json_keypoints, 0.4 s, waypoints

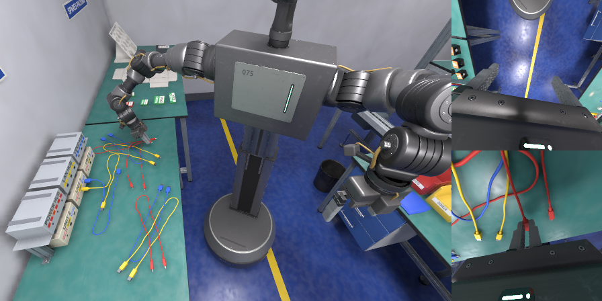R 49 -632 45, -15 29 -95, -88 -47 0, 10. L 401 293 452, 0 0 -100, -48 88 0, 110. Camera 735 75 883, -67 -21 -71, -35 93 5
{"right": {"points": [67.2, -666.3, 158.7, 62.2, -625.1, 45.1, 36.0, -639.0, 45.1]}, "left": {"points": [401.1, 292.7, 571.6, 370.2, 349.7, 451.5, 432.6, 235.6, 451.7]}}

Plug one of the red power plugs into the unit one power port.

{"right": {"points": [90.4, -687.9, 181.4, 102.8, -649.9, 67.9, 82.8, -648.6, 67.9]}, "left": {"points": [400.8, 292.2, 571.6, 369.9, 349.2, 451.5, 432.3, 235.1, 451.7]}}
